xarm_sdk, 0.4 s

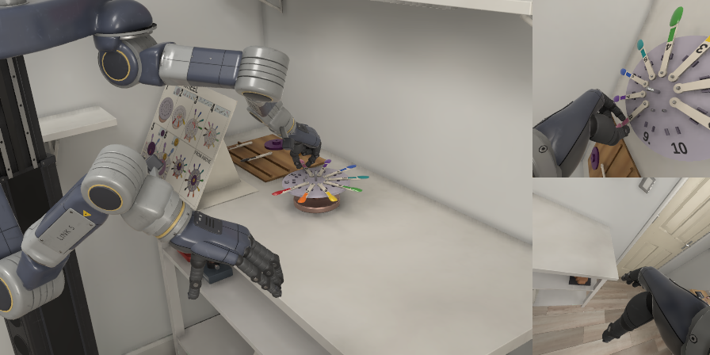R 568 -68 1009, 1 13 -99, 77 63 9, 96, tips 15 -12 123, 21 106 124, 4 106 125, -13 107 122, -28 104 102. L 226 617 874, -31 23 -92, -59 -81 0, 2, tips 15 -35 124, 16 -60 125, 7 -44 68, -10 -41 60, -20 -39 55. Base. Camera 1067 -600 1496, -57 71 -41, 80 60 -7
right.set_servo_cartesian([568.1, -68.4, 1009.2, 175.0, -5.2, 129.9])
right.set_gripper_position(850)
right.move_thumb(14.9, -12.0, 123.1)
right.move_index(21.1, 105.6, 124.2)
right.move_middle(3.9, 106.3, 125.3)
right.move_ring(-12.6, 106.7, 121.6)
right.move_little(-28.1, 104.4, 102.2)
left.set_servo_cartesian([226.1, 617.1, 873.7, -179.7, 23.1, -36.0])
left.set_gripper_position(14)
left.move_thumb(14.9, -35.2, 124.3)
left.move_index(15.9, -59.7, 125.1)
left.move_middle(6.7, -44.0, 67.8)
left.move_ring(-9.8, -40.5, 60.0)
left.move_little(-20.4, -38.9, 55.3)
base.move(0.0, 0.0, 0.0)

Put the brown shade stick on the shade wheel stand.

right.set_servo_cartesian([568.1, -68.3, 1009.3, 174.9, -5.3, 129.9])
left.set_servo_cartesian([226.5, 619.1, 883.6, -179.8, 23.1, -36.0])
left.set_gripper_position(44)
left.move_thumb(14.9, -32.2, 124.3)
left.move_index(15.8, -61.2, 125.2)
left.move_middle(6.7, -43.0, 71.7)
left.move_ring(-9.8, -40.5, 62.0)
left.move_little(-20.3, -38.9, 57.3)
